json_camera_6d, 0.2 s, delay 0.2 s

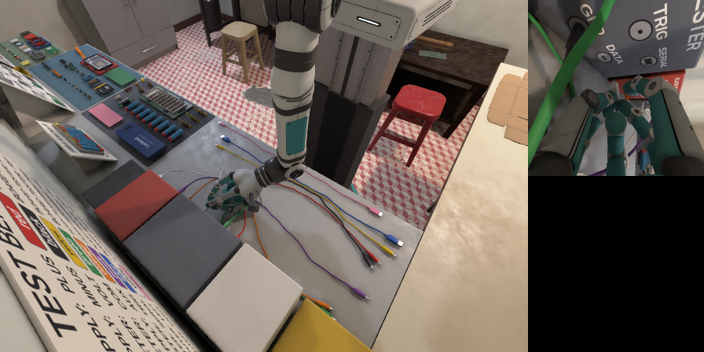R -146 74 721, -88 44 16, -39 -88 27, 12, tips 0 -12 148, 28 -9 147, 5 7 147, 12 -17 93, -8 -2 147. Base. Camera 669, -3 -60 -80
{"arm": {"position": [-0.146, 0.074, 0.721], "rotation": [-0.262, -0.175, -0.949, -0.389, -0.881, 0.270], "gripper": 0.012, "thumb": [0.000, -0.012, 0.148], "index": [0.028, -0.009, 0.147], "middle": [0.005, 0.007, 0.147], "ring": [0.012, -0.017, 0.093], "little": [-0.008, -0.002, 0.147]}, "base": [0.000, 0.000, 0.000]}

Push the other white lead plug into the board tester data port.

{"arm": {"position": [-0.142, 0.077, 0.718], "rotation": [-0.425, -0.334, -0.841, -0.377, -0.780, 0.500], "gripper": 0.009, "thumb": [0.000, -0.010, 0.147], "index": [0.028, -0.009, 0.147], "middle": [0.004, 0.005, 0.145], "ring": [0.012, -0.017, 0.093], "little": [-0.006, -0.002, 0.145]}, "base": [0.000, 0.000, 0.000]}
